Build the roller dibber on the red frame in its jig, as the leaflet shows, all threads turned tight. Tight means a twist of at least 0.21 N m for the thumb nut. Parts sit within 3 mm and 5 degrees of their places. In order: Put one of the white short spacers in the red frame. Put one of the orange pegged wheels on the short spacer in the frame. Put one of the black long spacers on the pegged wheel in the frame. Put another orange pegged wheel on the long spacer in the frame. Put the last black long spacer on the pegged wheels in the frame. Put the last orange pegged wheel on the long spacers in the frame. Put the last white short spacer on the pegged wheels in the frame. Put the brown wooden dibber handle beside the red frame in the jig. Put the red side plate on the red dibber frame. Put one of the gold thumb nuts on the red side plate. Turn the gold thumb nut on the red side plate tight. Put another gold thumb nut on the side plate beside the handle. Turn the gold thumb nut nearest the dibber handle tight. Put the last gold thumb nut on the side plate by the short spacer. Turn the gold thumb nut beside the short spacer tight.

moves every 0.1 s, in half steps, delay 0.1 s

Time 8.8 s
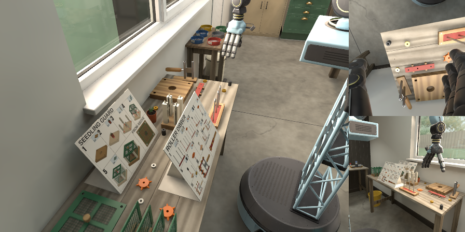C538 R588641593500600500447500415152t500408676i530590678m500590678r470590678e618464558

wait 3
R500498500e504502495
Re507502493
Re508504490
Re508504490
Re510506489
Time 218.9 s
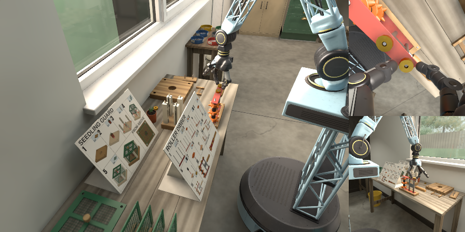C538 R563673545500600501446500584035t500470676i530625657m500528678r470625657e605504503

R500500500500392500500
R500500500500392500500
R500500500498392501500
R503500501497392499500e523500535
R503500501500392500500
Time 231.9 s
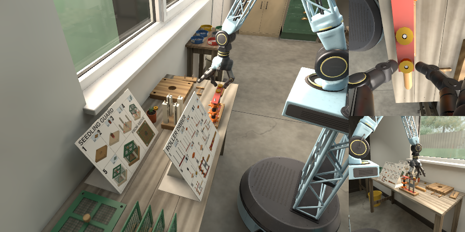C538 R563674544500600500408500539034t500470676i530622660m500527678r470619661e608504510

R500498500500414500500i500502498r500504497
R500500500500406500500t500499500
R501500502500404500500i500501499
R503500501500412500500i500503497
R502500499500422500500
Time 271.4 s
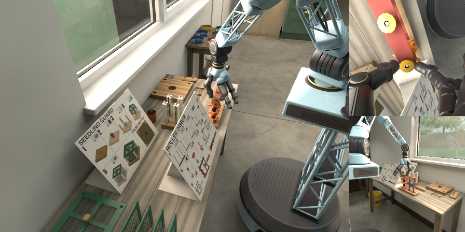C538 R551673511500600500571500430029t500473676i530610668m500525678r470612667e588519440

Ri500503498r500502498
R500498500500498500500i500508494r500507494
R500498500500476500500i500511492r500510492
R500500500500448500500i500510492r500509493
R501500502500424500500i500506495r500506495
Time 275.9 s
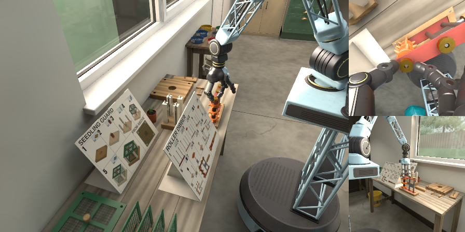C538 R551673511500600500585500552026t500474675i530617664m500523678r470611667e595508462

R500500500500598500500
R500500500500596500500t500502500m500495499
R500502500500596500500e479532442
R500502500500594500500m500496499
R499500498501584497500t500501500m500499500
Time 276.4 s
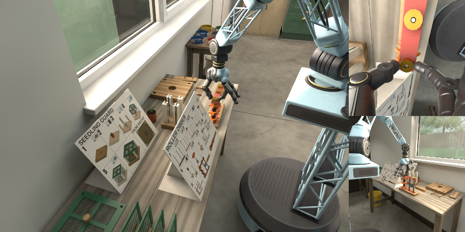C538 R551673511500600500596500473026t500474675i530617664m500523678r470611667e591515448

R500500500499570498500t500499500m500501500
R500502500500542500500
Rt500499500m500501500
Rt500498500
Rt500497500m500502500
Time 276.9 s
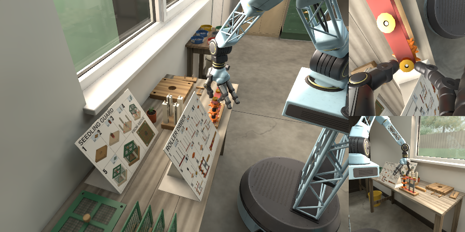C538 R551673511500600500571500429029t500472676i530617664m500525678r470611667e588520439

hold
R500500500500496500500t500499500i500501499m500503500r500502498
R500498500500472500500i500505496r500508495
R501498502500444500500i500506495r500510493
R501498502500422500500i500505496r500509493
R501500502500408500500t500499500i500505496
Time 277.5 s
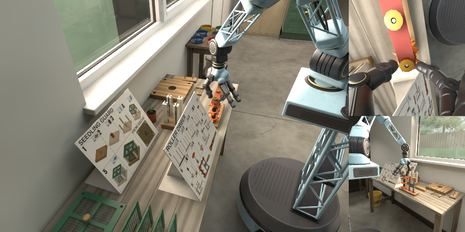C538 R551673511500600500584500446034t500470676i530619662m500528678r470619662e589518443

R500500500500402500500r500505496
R500500500500402500500i500503497
R500498500500400500500i500503497r500505496
R500498500500398500500r500502498
R500498500500398500500i500504496
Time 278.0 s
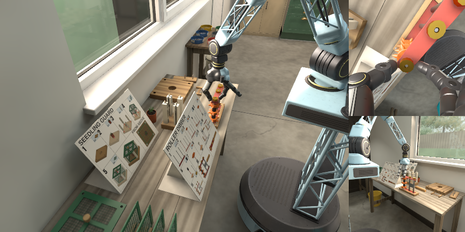C538 R551673511500600501595499532035t500470676i530622660m500528679r470624658e593510457

R500500500500398500500r500502498e514484548
R500500500500396500500
R500500500498394501500
R501498502498394501500
R501498502500394500500
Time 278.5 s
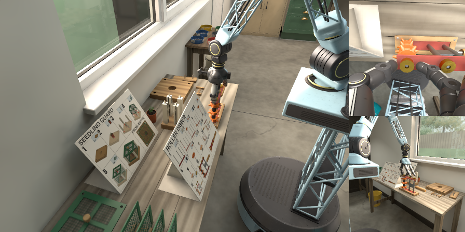C538 R550673511500600501526499597036t500470676i530622660m500528679r470623659e597506471

R500500500500394500500
R500500500500392500500
R498500501500392500500
R500498500500392500500e511496540
R500500500499394498500t500502500i500503497m500497500r500502498
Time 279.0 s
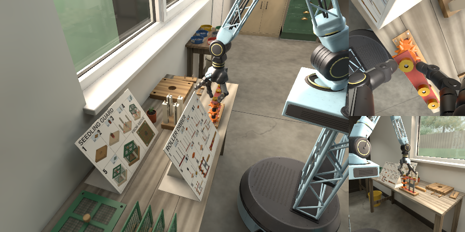C538 R550673511500600501432499573036t500470676i530622660m500528679r470623658e601503483

R500500500499402498500t500505500m500494500
R500500500498420501500
R500500500498456501500t500501500m500497499r500502498
R501500502500486500500t500502499i500501499m500496498r500499500
R500500500i500499501r500498502
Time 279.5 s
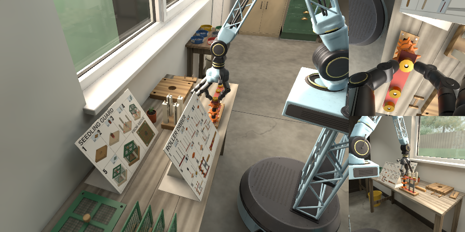C538 R550673511500600500400500504027t500473676i530621660m500523678r470622659e603502492

Rt500504499i500498502m500496499r500498502
R500498500500510500500i500498501r500499501
R500500500500538500500i500498501
R500500500500570500500i500498501m500496499r500498501
R500500500500592500500i500495504
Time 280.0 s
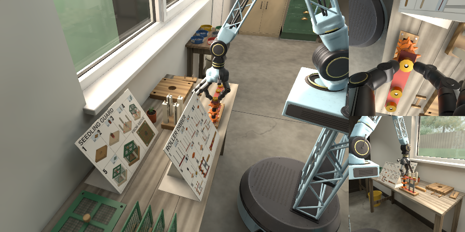C538 R550673511500600500401500515026t500474676i530617663m500523678r470618663e603502491

R500500500500604500500i500494504
R500500500500608500500r500496503
R500500500500608500500r500494504e486506449
R502500499500606500500
R502500499500606500500
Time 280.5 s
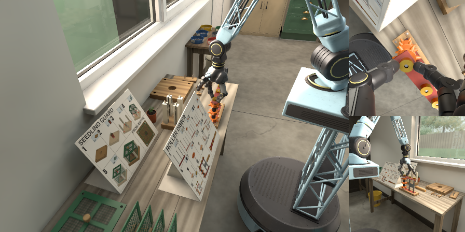C538 R550673511500600500455500589026t500474676i530610668m500522678r470613666e600504480

R500500500500604500500
R500500500502604499500
R500500500502604499500
R500500500500604500500
R500500500500602500500
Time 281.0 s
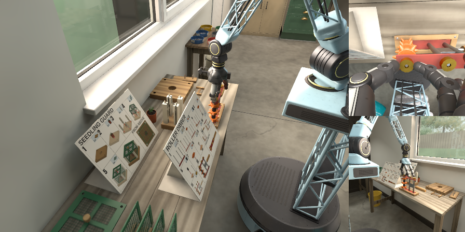C538 R551673511500600500541500591026t500474676i530610668m500523678r470610668e596507467

R500500500500600500500e482522443
R502500499500600500500
R500500500502598499500
R500500500502598499500
R500500500500596500500
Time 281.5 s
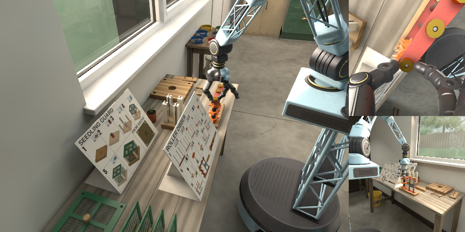C538 R551673511500600500599500511026t500474676i530610668m500523678r470610668e592512453

R500500500500592500500t500501499m500497499
R500502500500582500500t500501500m500499500
R500500500500564500500t500499500m500501500
R500500500500532500500
Rt500499500m500501500
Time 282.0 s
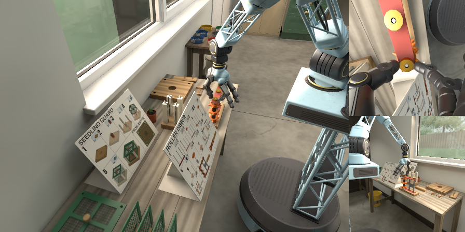C538 R551673510500600500580500440027t500474675i530610668m500524678r470610668e589519441

Rt500498500m500501500
Rt500496500m500503500
R500500500500500500500t500497500
R501500502500490500500t500499500i500506496r500506496
R501500502500462500500i500510493r500510493e504490514
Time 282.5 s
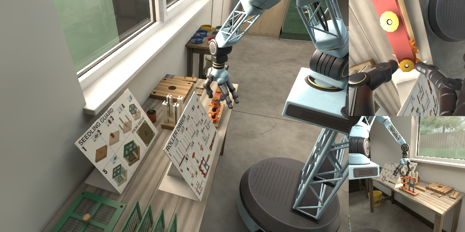C538 R551673511500600500575500434034t500470676i530610668m500527678r470610668e588519441

R501498502500434500500i500511492r500511492
R500498500500416500500i500508494r500508494
R500498500500408500500i500504496r500505496
R500500500500404500500i500502498
R501500502500402500500i500502498r500501499
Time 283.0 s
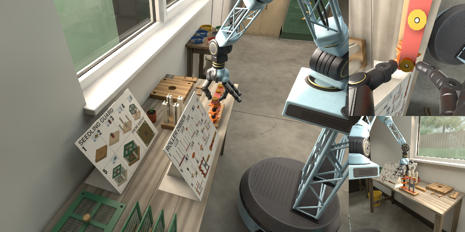C538 R551673511500600500599500489034t500470676i530623659m500528678r470623658e591514450

R501498502500400500500i500503497
R500498500500400500500i500505496
R500500500500400500500
R500500500500398500500i500503497
R500498500500398500500
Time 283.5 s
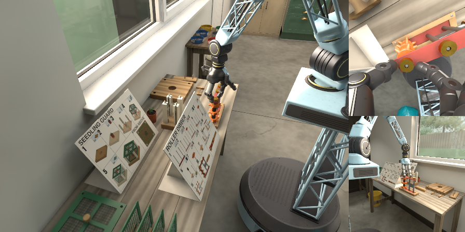C538 R551673511500600501568499574034t500470676i530624658m500528678r470624657e595508464

R500498500500398500500
R500500500500396500500
R500500500497394499500e512490545
R501500502497394499500
R500500500500394500500
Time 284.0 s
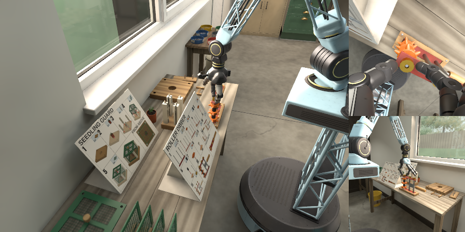C538 R550673511500600501476500597034t500470676i530625657m500528678r470624657e599504476

R500500500500394500500
R500498500500394500500
R500498500498400501500t500503500m500496500
R500500500498410501500t500505500m500495500
R500500500500434500500
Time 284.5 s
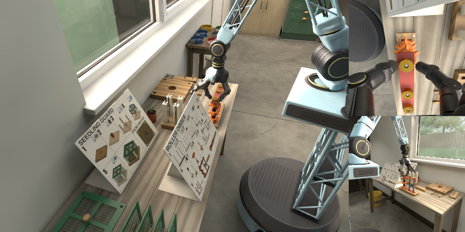C538 R550673511500600501406500534033t500471676i530625657m500527678r470624657e602503488

R501500502500470500500t500502500i500499501m500496499r500499501
R500500500500494500500t500502499i500494505m500496498r500496503
R500500500t500503499i500493506m500494498r500495504
Ri500492506m500495499r500494505
R500500500500518500500i500492506r500492506
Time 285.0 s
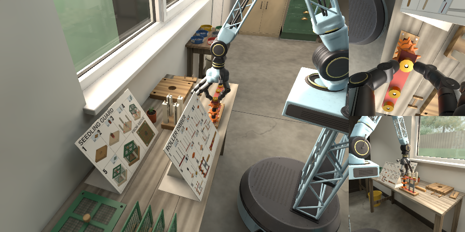C538 R550673511500600501400500504026t500473676i530621660m500523678r470621660e603502491

R500500500500548500500i500493505
R500500500500576500500
R500500500500594500500r500497502
R501500502500604500500
R500500500500606500500
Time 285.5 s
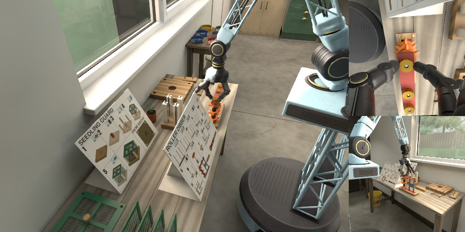C538 R550673511500600500415500552026t500474676i530612667m500522678r470613666e602503486

R500500500500604500500
R500500500500604500500e485508450
R502500499500604500500
R502502499500602500500
R503502501500602500500
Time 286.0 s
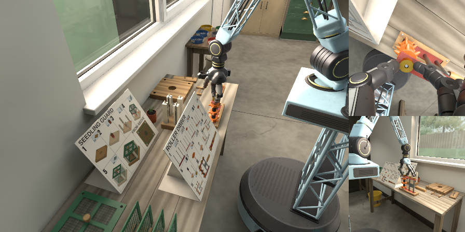C538 R550673511500600500497500600026t500474676i530611667m500523678r470611667e598505474

R501502502502602499500
R500500500502600499500
R501500497500600500500
R500502500500600500500e482522445
R500502500500598500500
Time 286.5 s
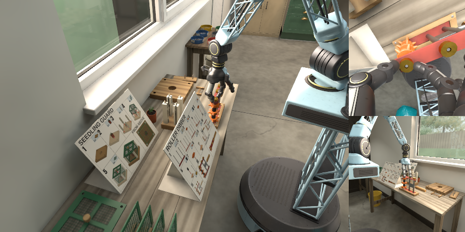C538 R551673511500600500580500561026t500474676i530611667m500523678r470611667e594508462

R500502500502596499500
R500500500500594500500
R500500500500588500500t500501500m500498499
R500502500500578500500t500501500m500499500
R500502500500554500500t500499500m500501500e486522464
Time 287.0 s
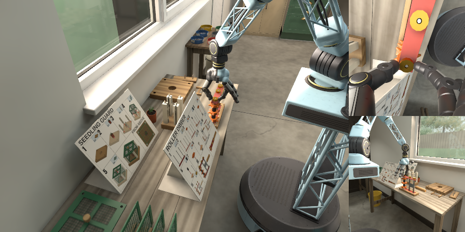C538 R551673511500600500597500476026t500474676i530611667m500523678r470611667e590515448

R500500500500524500500
Rt500498500m500501500
R501500502500500500500m500501500
Rt500497500m500503500
hold
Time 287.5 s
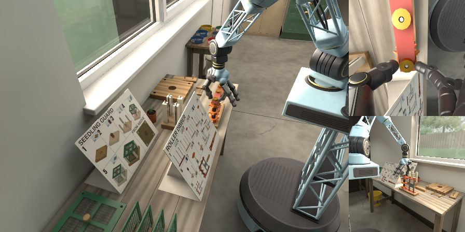C538 R551673511500600500588500453030t500472676i530611667m500525679r470611667e589518443

Rt500499500i500506495m500503500r500506495
R500498500500484500500i500510493r500510493
R500498500500458500500i500510492m500501499r500510492
R501498502500434500500i500507495r500507495
R501498502500418500500
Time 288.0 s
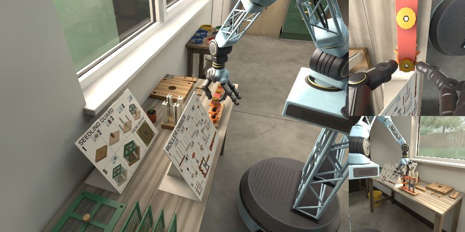C538 R551673511500600500594500466035t500470676i530622660m500528678r470622660e589516446

R498498501500408500500
R500498500500404500500i500504496r500505496
R500500500500410500500
R500500500500420500500i500504496r500502498
R500500500500444500500i500503497
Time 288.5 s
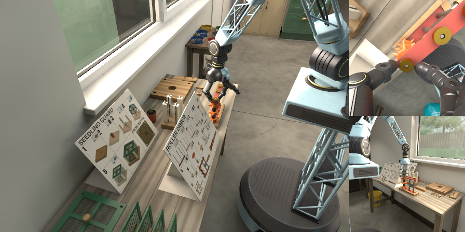C538 R551673511500600500589500547035t500470676i530621660m500528678r470624658e593510458

R500502500500474500500
Rt500503500m500497500
R500502500t500505500i500504496m500496500
Rt500505500m500496500
Rt500505500m500496500
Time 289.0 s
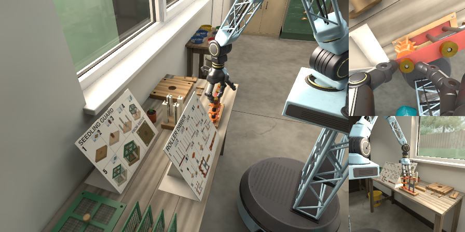C538 R551674511501600501573499568031t500472676i530620661m500526678r470624657e594509462

Rt500499500m500496500
Rt500501500m500499500
Rt500511496i500503497m500485494r500497503
Rt500522492i500499500m500471487r500493506
Rt500528488i500496503m500462481r500493506
Ri500495504r500492506
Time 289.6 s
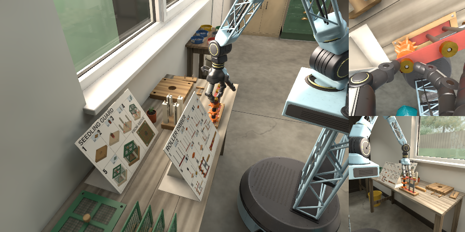C538 R551674511501600500574499568023t500476676i530616665m500522677r470620661e594509462

R501500502500514500500i500496503r500492506
R501500502500536500500i500497502r500492506
R500498500500552500500t500525489m500464483r500492505
R500498500500560500500i500498501m500465483r500493505
R501500502500560500500i500497502r500494503
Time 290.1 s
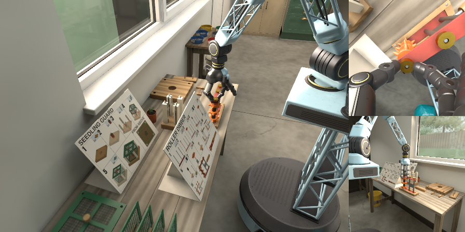C538 R550674511501600500590499545022t500476675i530609670m500522677r470608670e593510459

R502500499500560500500
R500498500500560500500t500524490i500496502m500465484r500499501e491516463
R500498500500560500500i500498501r500495502
R500500500500558500500i500498501r500496502
R503500501501560502500i500497502m500465484r500499500
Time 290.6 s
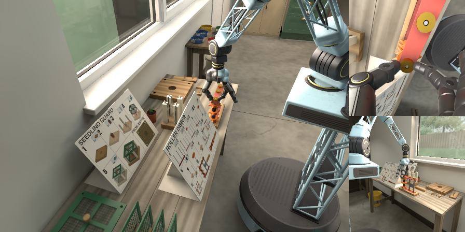C538 R550674511501600500600499496022t500476675i530604672m500522677r470603673e590514451

R502498499501560502500t500523490m500466484r500498501
R500498500500560500500
R500500500500548500500i500500499
R500500500500524500500
Ri500499500r500498500
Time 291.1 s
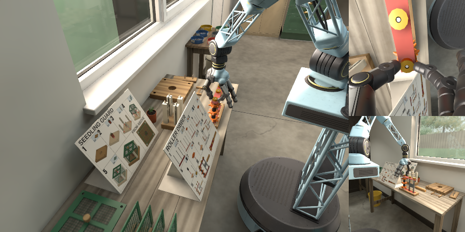C538 R551674511500600501584500446023t500476675i530601674m500522677r470598675e588518443

Ri500495502
Rr500498501
Ri500495502r500498501
R500498500500500500500t500512496i500499500m500482494r500499500
R500498500500494500500t500499500i500503499m500499500r500501499e501500497
